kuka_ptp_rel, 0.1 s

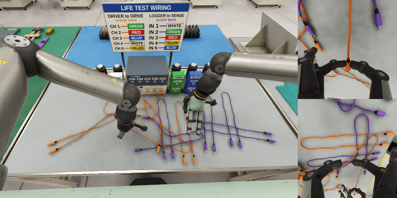R joints 93 48 -110 108 -65 8 -33, 459 -203 106, -12 20 -97, -99 -5 11, 23, tips 0 -21 129, 23 102 129, 0 19 131, -23 102 129. L joints 93 15 -119 117 -74 -19 165, 422 103 67, 18 15 -97, -89 44 -10, 7, tips 0 15 129, 23 -81 143, 0 -9 130, -23 -85 142. Torso joints 783. Base. Head -2 53. Camera 130 -3 701, 60 -2 -80, -3 -100 0

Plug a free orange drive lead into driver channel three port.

R: PTP_REL {A1 0.44, A2 -0.18, A3 -0.60, A4 0.00, A5 0.36, A6 0.19, A7 0.16}
R: GRIP(22.9)
L: PTP_REL {A1 2.00, A2 -0.55, A3 0.36, A4 -0.35, A5 0.75, A6 1.34, A7 -2.35}
L: GRIP(0.0)
L: SET_ring({ring_x 0.0, ring_y 1.0, ring_z 1.0})
